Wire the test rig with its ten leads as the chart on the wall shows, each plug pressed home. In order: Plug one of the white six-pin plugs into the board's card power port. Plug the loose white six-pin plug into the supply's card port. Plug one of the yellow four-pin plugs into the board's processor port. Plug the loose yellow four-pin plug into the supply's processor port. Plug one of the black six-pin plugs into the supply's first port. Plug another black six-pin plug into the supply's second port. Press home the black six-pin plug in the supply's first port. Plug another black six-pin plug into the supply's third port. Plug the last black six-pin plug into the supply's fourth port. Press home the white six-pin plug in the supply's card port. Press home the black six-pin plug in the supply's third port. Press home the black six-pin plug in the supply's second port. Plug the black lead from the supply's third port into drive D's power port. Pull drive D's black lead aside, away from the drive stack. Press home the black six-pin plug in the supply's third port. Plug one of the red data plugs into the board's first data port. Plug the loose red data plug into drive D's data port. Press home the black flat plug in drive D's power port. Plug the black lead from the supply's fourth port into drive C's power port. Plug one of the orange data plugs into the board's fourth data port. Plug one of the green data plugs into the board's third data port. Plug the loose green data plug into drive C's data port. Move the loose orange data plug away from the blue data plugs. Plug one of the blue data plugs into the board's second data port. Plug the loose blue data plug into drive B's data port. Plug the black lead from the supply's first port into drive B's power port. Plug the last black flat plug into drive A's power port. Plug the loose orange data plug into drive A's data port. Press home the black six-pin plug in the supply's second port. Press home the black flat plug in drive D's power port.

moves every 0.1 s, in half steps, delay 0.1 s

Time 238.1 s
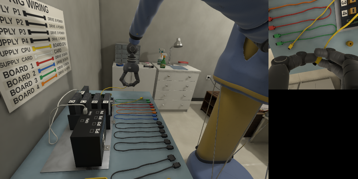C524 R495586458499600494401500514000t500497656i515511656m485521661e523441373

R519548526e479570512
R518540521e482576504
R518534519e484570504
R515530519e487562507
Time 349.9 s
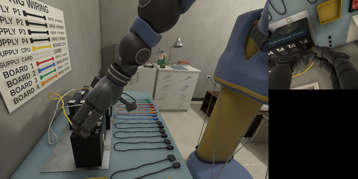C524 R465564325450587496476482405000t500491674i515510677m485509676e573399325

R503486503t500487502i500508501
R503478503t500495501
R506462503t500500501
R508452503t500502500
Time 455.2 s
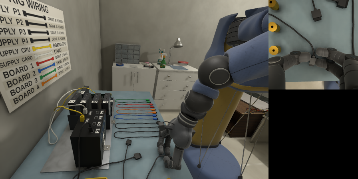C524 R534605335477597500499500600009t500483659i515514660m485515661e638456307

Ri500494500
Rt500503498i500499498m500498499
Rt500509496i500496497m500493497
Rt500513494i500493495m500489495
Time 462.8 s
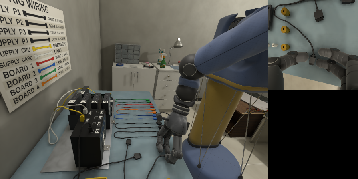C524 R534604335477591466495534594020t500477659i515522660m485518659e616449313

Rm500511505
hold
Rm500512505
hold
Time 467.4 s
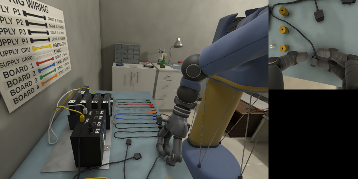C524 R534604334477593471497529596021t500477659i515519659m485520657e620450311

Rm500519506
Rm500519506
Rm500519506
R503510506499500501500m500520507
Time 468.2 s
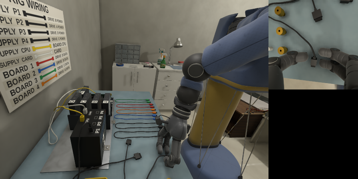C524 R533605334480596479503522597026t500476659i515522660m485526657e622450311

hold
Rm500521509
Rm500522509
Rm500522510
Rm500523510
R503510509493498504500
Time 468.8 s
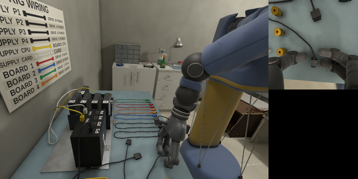C524 R533605334481596480504521598026t500476659i515522660m485527658e622450311

R504510510490498504500
R504510513m500524510
R506512511m500525510
Rm500526510
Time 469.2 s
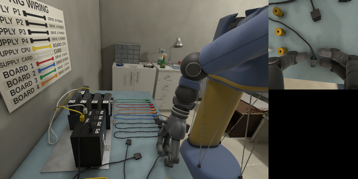C524 R533605335481595477504524597025t500476659i515522660m485526658e620450312

hold
Rm500527510
hold
Rt500504500i500495500m500506506
Rm500499503
Rt500504500i500495500m500497502
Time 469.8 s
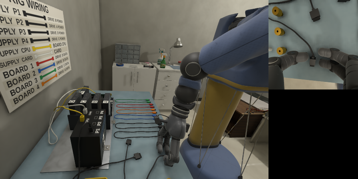C524 R534605336481596478503524597021t500478659i515520660m485524658e620450312

Rt500503500i500495500m500497502
Rt500503500i500495500m500498502
Rt500503500i500495500m500498502
Rt500504500i500495500m500498502
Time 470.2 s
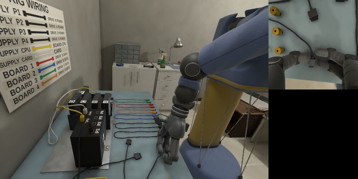C524 R534605336481596478503523597012t500482659i515514660m485520658e620450312

Rt500504500i500495500m500498502
Rt500504499i500495500
Rt500504499m500498502
Rt500504500i500496500m500502502
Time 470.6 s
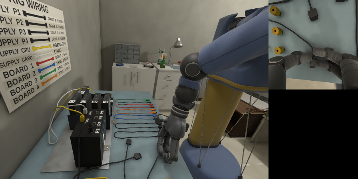C524 R534605336481596478503523597005t500486659i515508660m485519658e620450311

Rt500499500i500499500
Rt500504497i500495497m500497500
Rt500509494i500492495m500492499
Rt500512492i500490494m500490497
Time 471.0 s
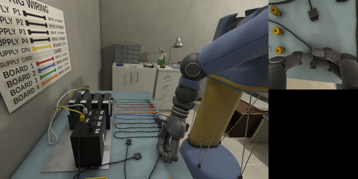C524 R534605336481596478503523597001t500489657i515505659m485520658e620450311

hold
Rt500510494m500491498
Rt500508495i500493496m500494499
Ri500492496
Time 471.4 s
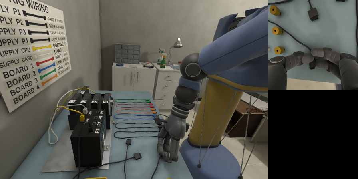C524 R534605336481596478503523597000t500490657i515504659m485517657e620450311

Rt500509495m500493499
Rt500505496i500496497m500495500
Rt500495500i500507500m500500502
Rt500487503i500516501m500505503
Rt500486502i500518502m500506503
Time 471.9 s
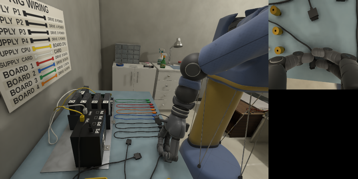C524 R534605336481596478503523597002t500488657i515507658m485517657e620450311

Rt500489501i500512501m500506503
Rt500496500m500506504
Rt500499500m500506504
Rm500507505
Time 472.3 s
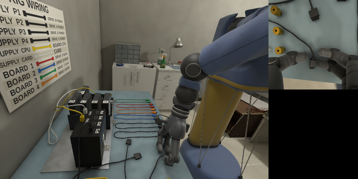C524 R534605336481596478503523597023t500475659i515522660m485519658e620450311

hold
Rm500508506
R504506501503504497500m500509506
R506506500513508490500
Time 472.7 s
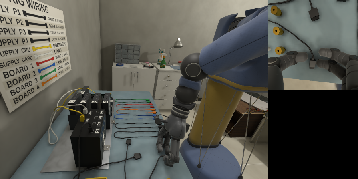C524 R534605336481596478503523597023t500476659i515522660m485519658e620450311

R508504500520508486500m500510506e506506497
R510504499521508485500
R508504500519508487500m500509505
R504504501514506492500
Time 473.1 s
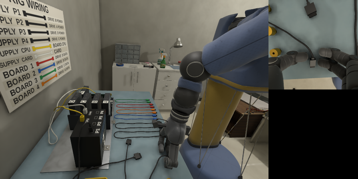C524 R535606336491599494511507599025t500476659i515522660m485523660e622450311

R504502501509502494500m500507504
hold
R503502503
hold
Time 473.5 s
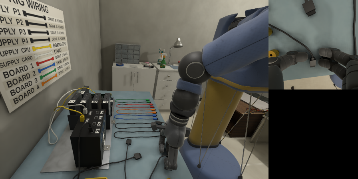C524 R535606336494600499513501599025t500476659i515522660m485524661e622450311

Rm500505503
R503500503
R504496501
R506492503m500504502
R506490503
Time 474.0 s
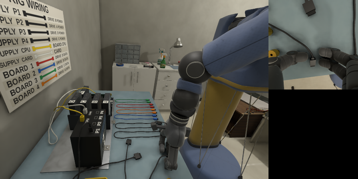C524 R535606336494600499513501599026t500476659i515522660m485526662e622450311

R504490501m500501500
Rm500496498
Rm500495497
hold
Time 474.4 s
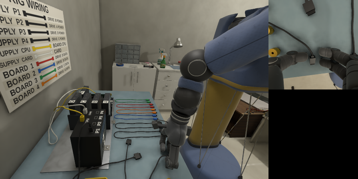C524 R536604336494600499513501599026t500476659i515522660m485526662e623449311

hold
R501494501t500504500i500495501m500494500
Ri500495500m500495500
Rt500504500i500495500m500495500
Rt500504500i500495500m500495500
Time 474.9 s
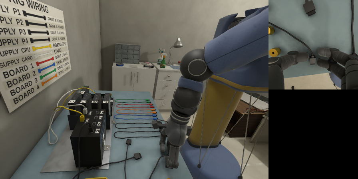C524 R536604336494600499513502599018t500478659i515519660m485519660e623449311

Ri500495500m500495500
Rt500504500i500495500m500495500
Rt500504500i500495500m500495500
Rt500499500i500495500m500500499
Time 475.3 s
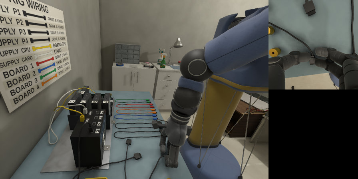C524 R536604336494600499513501599009t500482659i515514660m485514661e623449311

Rt500499499i500495500m500500499
Rt500503498i500500499m500497499
Rt500505497i500500498m500496498
hold
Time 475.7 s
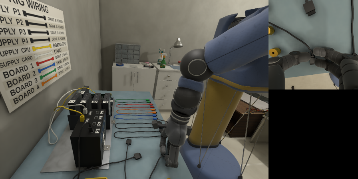C524 R536604336494600499513501599007t500482659i515509660m485514660e623449311

Rt500504498m500496498
Ri500499500m500495498
hold
Rt500504498
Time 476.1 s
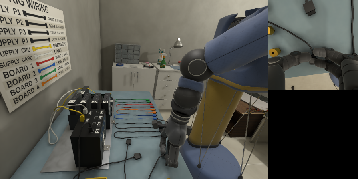C524 R536604336494600499513502599005t500484659i515509658m485514660e623449311

R500498503499500501500
R500500503494500503500
R500502503490500501500e479500504
R501504504490500501500
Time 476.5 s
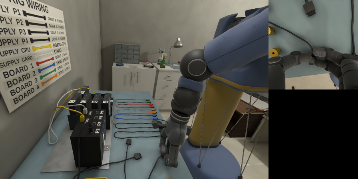C524 R536604336493600498513503599005t500484659i515508659m485514660e622449311

R501504504493500501500
Rt500503499m500496499
hold
hold
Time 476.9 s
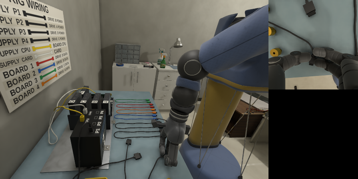C524 R535605336493599492512508599005t500483659i515508659m485513660e620448312

R500502503
R499502504
R499502504
hold
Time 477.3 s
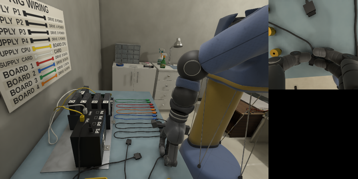C524 R535605336493599492512508599005t500483659i515508659m485513660e619448312

hold
Rt500504498m500495498
Rt500508496i500496498m500491496
Rt500512493i500493496m500488494
hold
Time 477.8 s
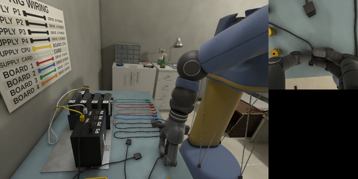C524 R535605336493599492512508599005t500483659i515507658m485514660e619449312

Rt500513493i500496498m500487494
hold
Rm500486493
R498496507
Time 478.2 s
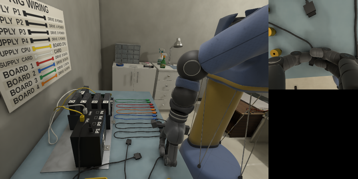C524 R535605336493599492512508599001t500484659i515501655m485514660e619448312

R494490508
R487486510
R483480511
R481476510
